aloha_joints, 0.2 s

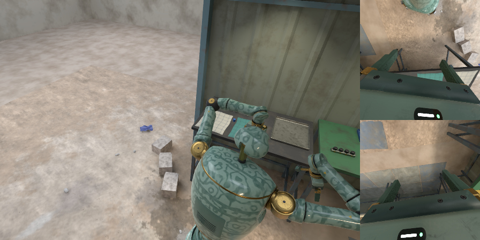R joints 124 69 -89 135 -139 144 -107, 383 -328 233, 13 -27 -96, 91 41 1, 110. L joints 136 27 -91 108 -96 116 -137, 403 80 314, 0 0 -100, 0 100 0, 110. Torso joints 244. Base. Camera -636 -273 1206, 58 55 -60, 70 -72 2
[2.368, 0.478, -1.585, 1.878, -1.673, 2.029, -2.399, 1.00, 2.163, 1.204, -1.554, 2.350, -2.431, 2.505, -1.862, 1.00, 0.244, 0.000, 0.000, 0.000]

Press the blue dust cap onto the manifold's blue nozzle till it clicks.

[2.368, 0.478, -1.585, 1.879, -1.673, 2.029, -2.398, 1.00, 2.163, 1.204, -1.554, 2.351, -2.431, 2.506, -1.861, 1.00, 0.244, 0.025, 0.000, 0.036]
